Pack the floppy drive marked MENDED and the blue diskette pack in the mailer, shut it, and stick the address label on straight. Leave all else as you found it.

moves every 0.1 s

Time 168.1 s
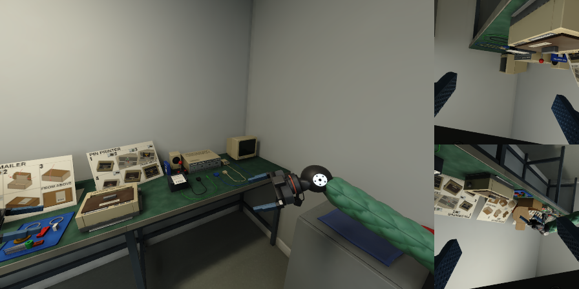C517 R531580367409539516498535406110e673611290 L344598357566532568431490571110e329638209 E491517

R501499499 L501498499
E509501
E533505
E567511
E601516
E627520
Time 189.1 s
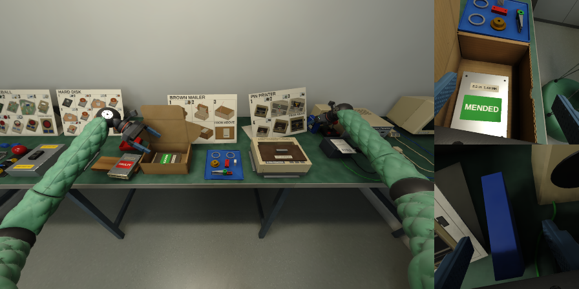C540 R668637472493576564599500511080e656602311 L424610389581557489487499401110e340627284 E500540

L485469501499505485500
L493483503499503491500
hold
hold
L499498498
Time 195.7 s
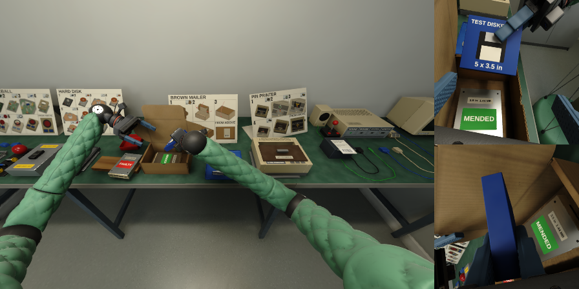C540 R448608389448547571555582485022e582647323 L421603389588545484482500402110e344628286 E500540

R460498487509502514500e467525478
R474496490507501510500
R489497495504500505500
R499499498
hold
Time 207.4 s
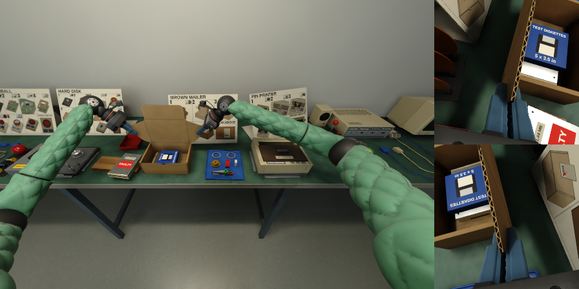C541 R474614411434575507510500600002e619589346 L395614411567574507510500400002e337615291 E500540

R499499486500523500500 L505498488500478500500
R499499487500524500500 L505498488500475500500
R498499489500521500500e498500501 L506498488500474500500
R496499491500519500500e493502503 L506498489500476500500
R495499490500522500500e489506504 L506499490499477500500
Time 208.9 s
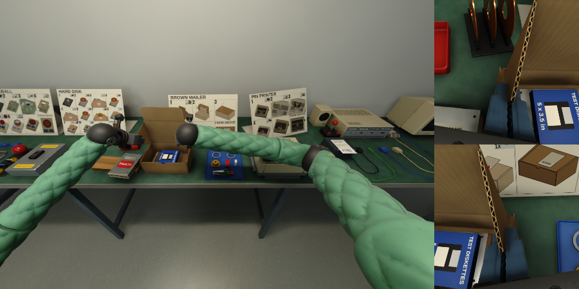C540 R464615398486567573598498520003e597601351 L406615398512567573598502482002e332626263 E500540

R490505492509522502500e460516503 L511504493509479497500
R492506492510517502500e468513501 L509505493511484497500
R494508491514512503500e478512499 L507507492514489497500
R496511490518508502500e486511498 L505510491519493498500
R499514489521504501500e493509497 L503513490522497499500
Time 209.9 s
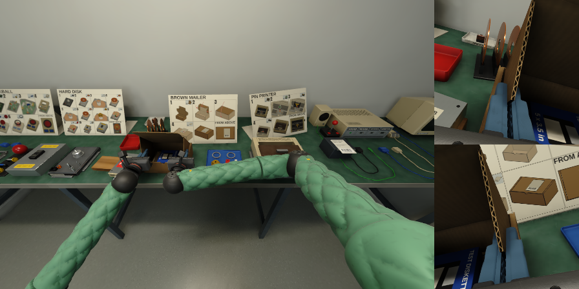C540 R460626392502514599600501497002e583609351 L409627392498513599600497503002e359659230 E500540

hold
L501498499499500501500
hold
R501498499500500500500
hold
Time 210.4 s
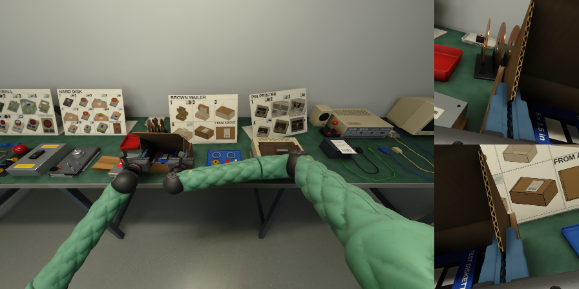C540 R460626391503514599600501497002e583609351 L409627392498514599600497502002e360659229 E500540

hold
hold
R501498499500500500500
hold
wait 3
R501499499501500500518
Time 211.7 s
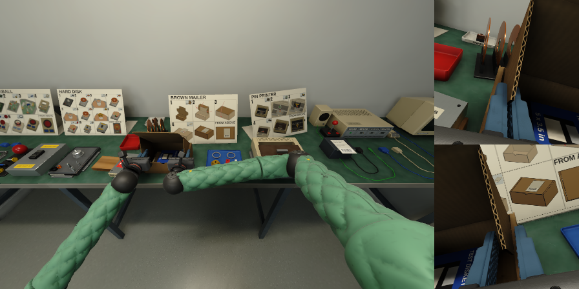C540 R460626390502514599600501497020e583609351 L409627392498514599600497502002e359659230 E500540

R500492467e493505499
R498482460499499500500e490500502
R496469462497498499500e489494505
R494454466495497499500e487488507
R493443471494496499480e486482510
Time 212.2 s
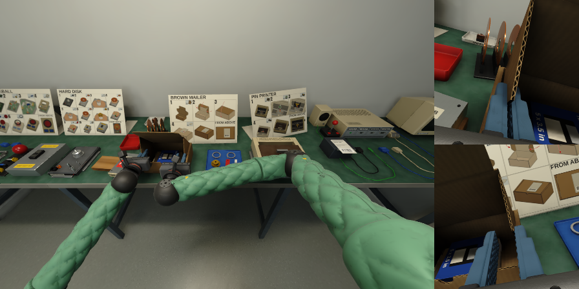C540 R458614373500518598600501500020e579608353 L409627392498514599600497502002e359659230 E500540

R492442473493495498500e484481511
R491441477492494498500e482480511
R489439485490493498500e483479511
R487444496489491498500e487480509
R486457507488490498500e492484506
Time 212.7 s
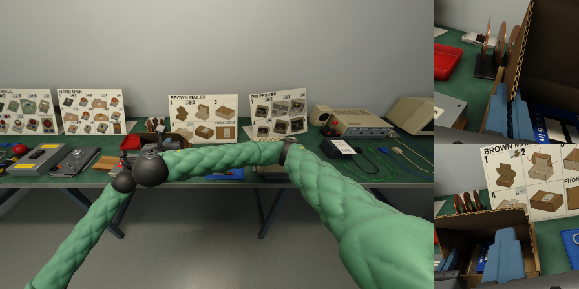C540 R452584364489535593599498513000e571597358 L409627392498514599600497502002e359659230 E500540

R486474520488490498500e500491503
R486492531488490498500e506499500
R486510536488490498500e511507497
R488527535489490498500e513513494
R491536520492492499500e512518492
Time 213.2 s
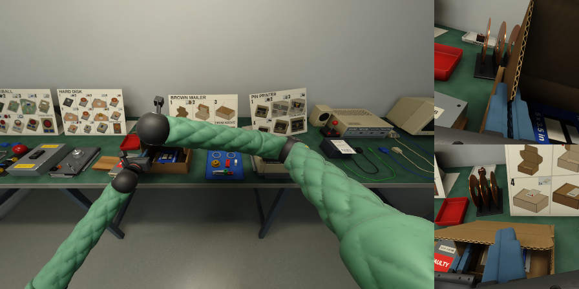C540 R445583379475555580595499530000e574597358 L409627392498514599600497503002e359659230 E500540

R496538497e508524490
R499535482e504523490
R501536483e504522490
R501537493e506520490
R501540503e509520490
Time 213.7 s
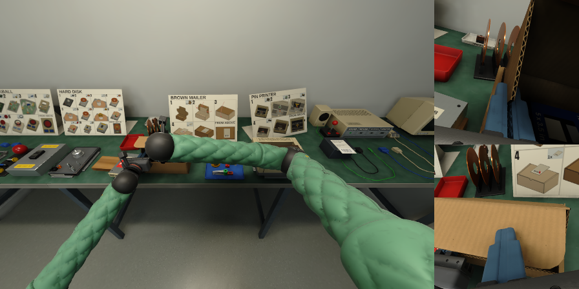C540 R443602376472557577594500534000e577607354 L409627392498513599600497502002e360660229 E500540

R502537514e510516491
R502531521e509512493
R502522525e507506496
R502514527e505501499
R502508522
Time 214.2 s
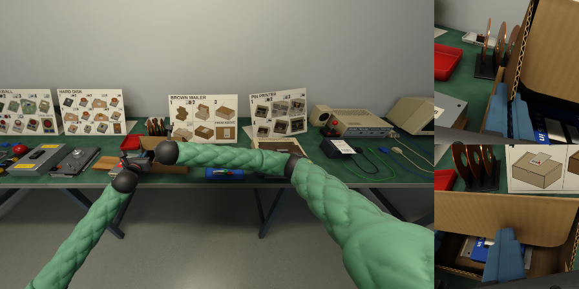C540 R443615387472557577594500534000e581611351 L409627392498514599600497502002e359659230 E500540

R502503512
hold
R501500500500500500500
hold
R501499499
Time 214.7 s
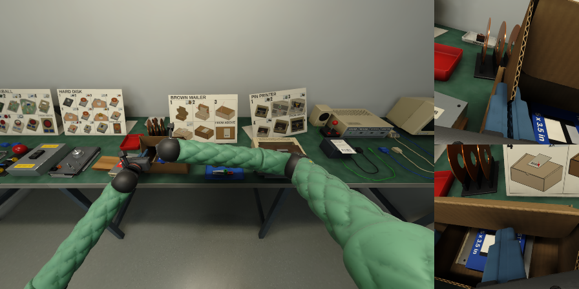C540 R443616390472557577594500534000e581611351 L409627392498515599600497503002e359659230 E500540

R501498491
R501496482
R501493478
R501491479 L501499499501500500518
R501493486e496498501
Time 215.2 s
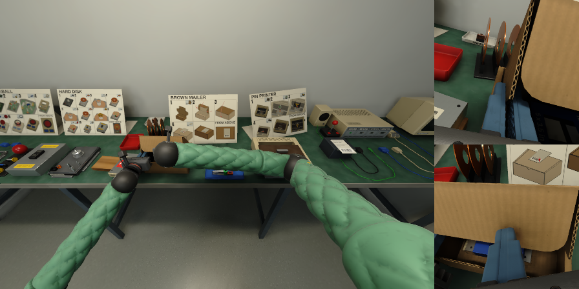C540 R443614381472557577594500534000e580612350 L409627392498514599600497502016e359659230 E500540

hold
L501498499
L501498497
L501496485
L501494471
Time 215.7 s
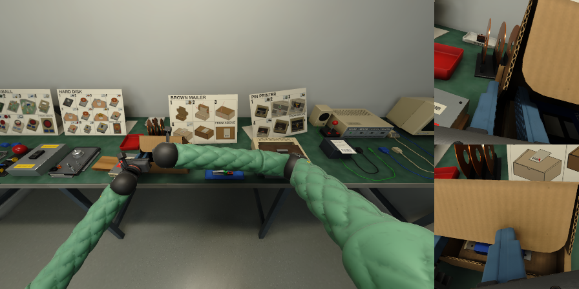C540 R443614381472557577594500534000e580612350 L409626388498514599600497502020e359659227 E500540

L498492460
L493489457e486486464
L490481464498501501500e471474476
L491471476495503502500e461465496
L499457494491505502500e461467528
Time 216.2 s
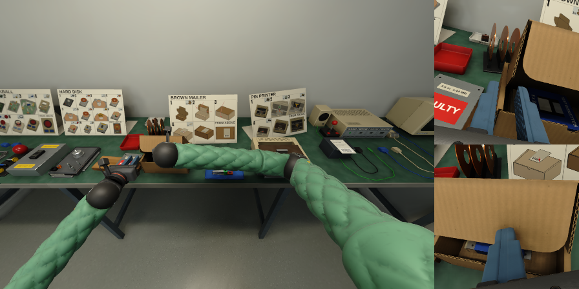C540 R443614381472557577594500534000e580612351 L405617372500519598600499500020e349649214 E500540

L508447508489506503480e456461557
L513448516488507503500e454454570
L512456517488506504500e464457566
L511462516489506503500e487479560
L512466518489507503500e504495560
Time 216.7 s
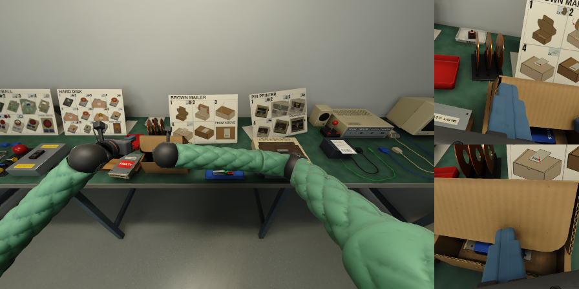C540 R443614381472557577594500534000e580612350 L411594380510539592599503489000e332631243 E500540

L514474520489508503500e513504560
L514476522489508503500e518504561
L514484524488508503500e515497558
L515493526487509503500e509487551
L517510530485511503500
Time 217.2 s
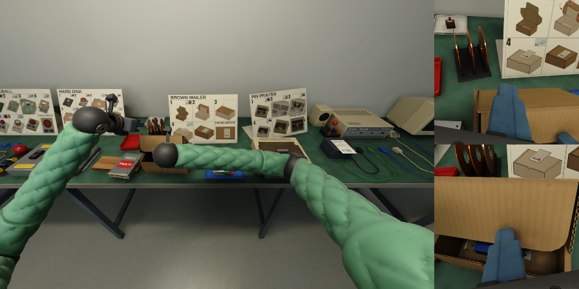C540 R443614381472557577594500534000e580612350 L417587393520559578596504473000e338629273 E500540

L518526533484512503500
L516536523485511502500
L513536507488509502500
L508528490493506501500
L503517480
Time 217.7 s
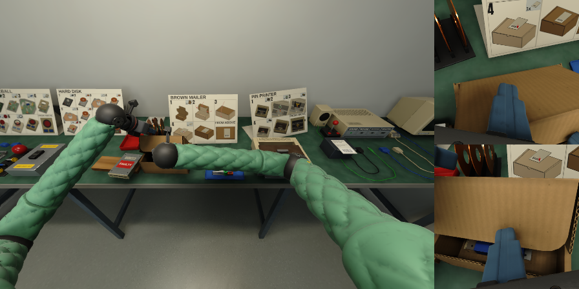C541 R443614380472557577594500534000e580612350 L424604398529574561590500457000e341627282 E500540

R501503496 L501509478
R501510495 L501507483
R501514495 L502507487
R501515496 L502508489
R501514497 L501508489
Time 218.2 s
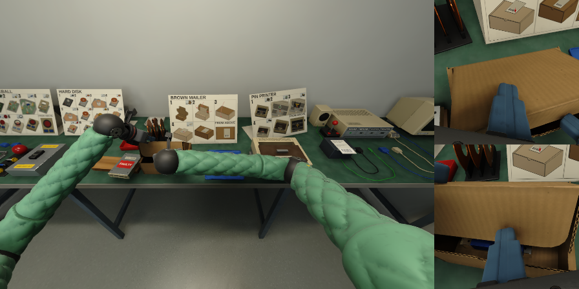C540 R443620379472557577594500534000e581615348 L424609391529574561590500457000e338628274 E500540

R501515497e501506497 L501509489
R501515497 L501510490
R501514497 L501509490
R501510497 L501509491
R501505497 L501508492
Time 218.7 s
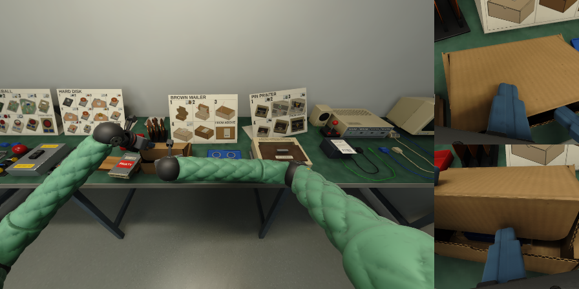C540 R443627377472557577594500534000e582618346 L424614387529574561590500457000e336630268 E500540

R501498491 L501508493
R501491482 L501509493
R505485471e497499501 L501509494
R511483464e501498501 L500509494
R514485466 L501508495
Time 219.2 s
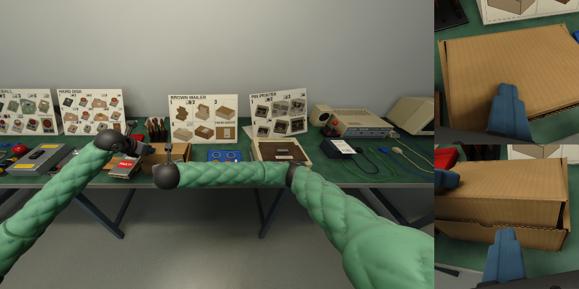C540 R446622365472557577594500534000e581619346 L423619384529574561590500457000e336631263 E500540

R513488471 L501507496
R508492482 L501505498
R503496493
hold
R501499499 L501499499
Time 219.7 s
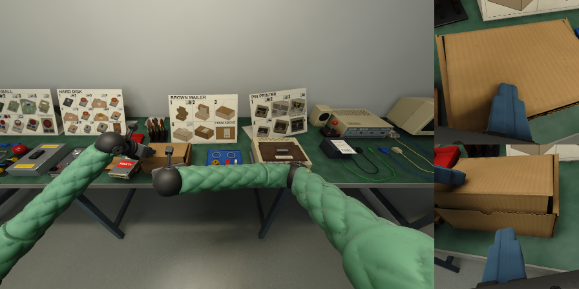C540 R449620359472557577594500534000e582620346 L423621384529574561590500457000e336631261 E500540

hold
hold
hold
R501498498
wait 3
R516498500501497499530e520493500 L501503498
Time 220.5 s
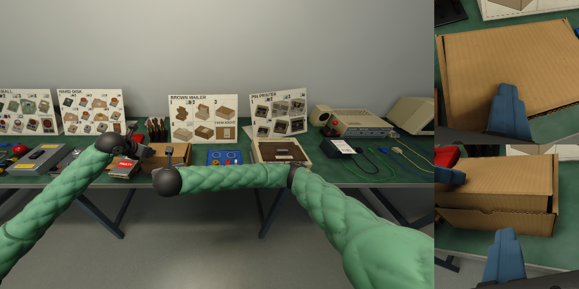C540 R449620359472557577594500534000e582620346 L424621384529574561590500457000e336631261 E500540

R533496501503494498500e543487498 L501507496
R551494504505491497500e566481493 L502509496e504507495
R561493504507489496500e579476486 L502509496
R565494504507489495500e584472480 L502510497
R565494504507489494500e584468474 L500510497
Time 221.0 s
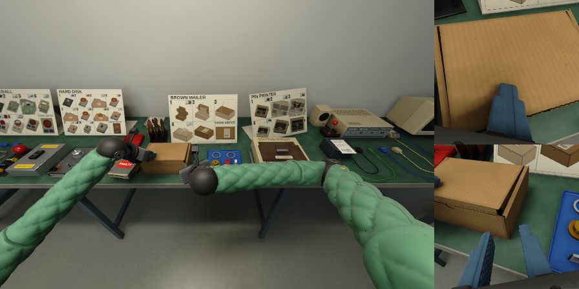C540 R474618361464552577587490548030e615610340 L423626382529574561590500457000e336633258 E500540

R564493505507490494500e581466467 L499509498
R565492505508491493500e581464460 L499508499
R564493505508492493500e575463455 L500506499
R565494504508492493500e572464447 L501505499
R566493505508493493500e568462442 L501503499
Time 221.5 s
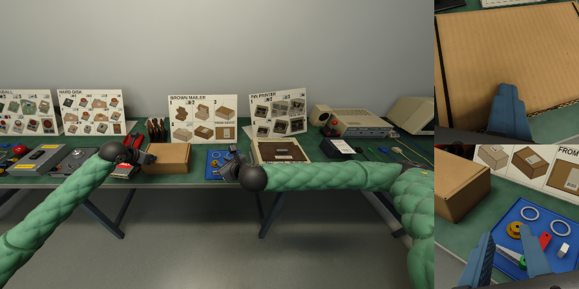C540 R507615364457547577576472559030e656591319 L423630382529574561590500457000e336634255 E500540

R567492505508494493500e562461437 L501502499
R566493506508495492500e555463435
R565493505508495491500e548464433 L501500499
R567493505508496491500e541464431 L501492499
R566493504508496491500 L500483500499501500500
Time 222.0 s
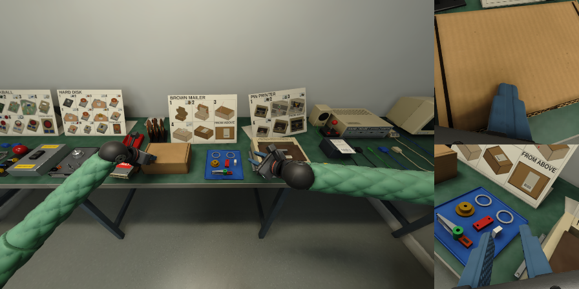C540 R541611367456542580565453560030e683572284 L422629383529574561590500457000e335634256 E500540

R567494505508497490500 L495479506499508501500
R567495505508498490500 L491482511499516502500
R565495505508499490500 L488488515498521502500
R566495506508499490500 L486493516498523502500
R567496506508500489500 L485494517498525502500e496485522
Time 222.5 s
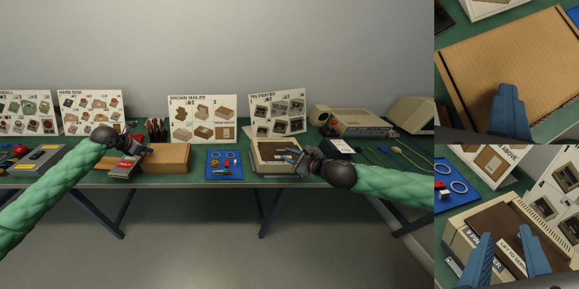C540 R576609370460537584552434554030e694557248 L418622389542577549575501434000e329623264 E500540

R564497505507501489500 L485494516498524503500e501490524
R560497504507502489500 L485494516498524503500
R555497504506502490500 L485494515499524502500
R548499503505502491500 L485495515499524502500
R547499504505502491500e500496481 L484494515498523503500
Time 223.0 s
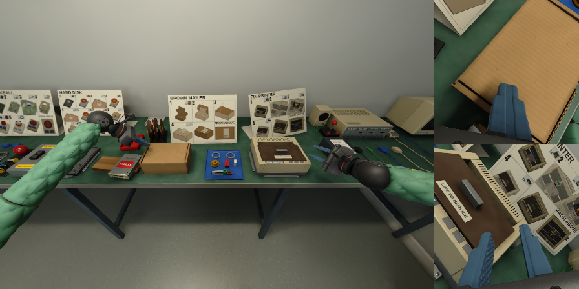C540 R607609373468534588539420545030e695548228 L410620398555580525539501408000e330618276 E500540

R552500504505503489500e500497480 L486494513498520503500
R563500505506505487500 L489495510499516502500
R568501504506506486500 L494497505500509501500
R568502504505506486500 L497498500500503500500
R567503504505506486500
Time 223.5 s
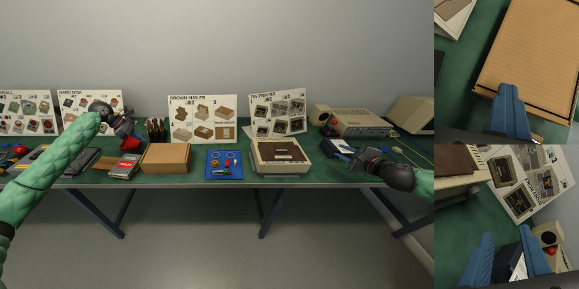C540 R639610375483531593523409535030e694545216 L406618402557582510517500401000e332615285 E500540

R567504505505507485500
R568506505504509485500
R565506504503509485500e500506502
R553505503502507488500
R538503502502505491500
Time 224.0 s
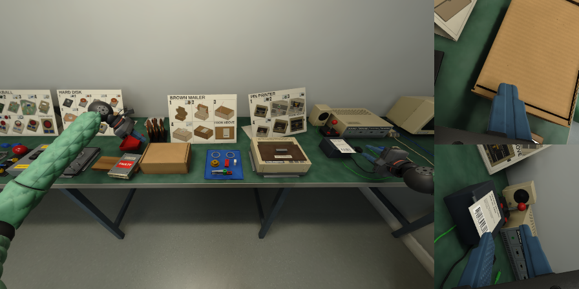C540 R672613378502527596503404527030e693546212 L406618402557582510517500401000e332615285 E500540

R519501500501503495500
R506499499
R499497499500501500500
hold
hold
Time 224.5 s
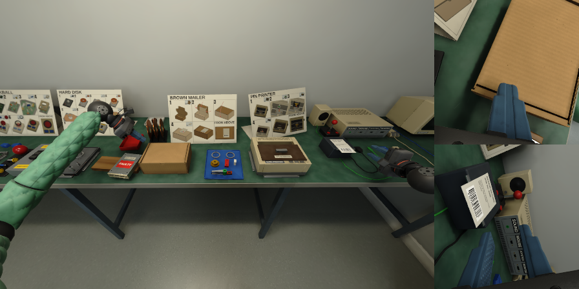C540 R678614379507526596499404526030e694546212 L406618402557582510517500401000e332615285 E500540

hold
hold
R498498499 L498500499
R497498500
L498500499
R498498499
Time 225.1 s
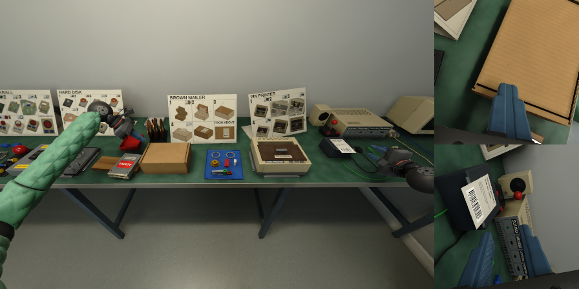C540 R677614379507526596500404526030e694546213 L405618402557582510517500401000e332615285 E500540

hold
hold
R497509505
R495520511
R493528517
R494529517
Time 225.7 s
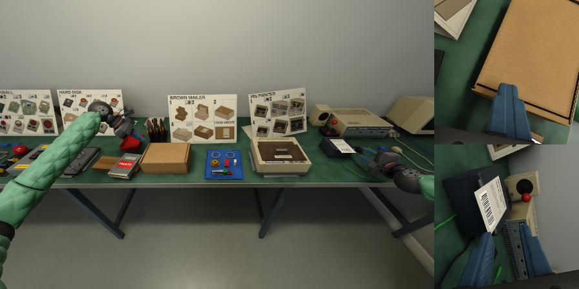C540 R675623384506526596500404526030e694549220 L405618402557582510517500401000e332615285 E500540

R493527518
R495521518501500500500
R496513518
R499507518
R500502517
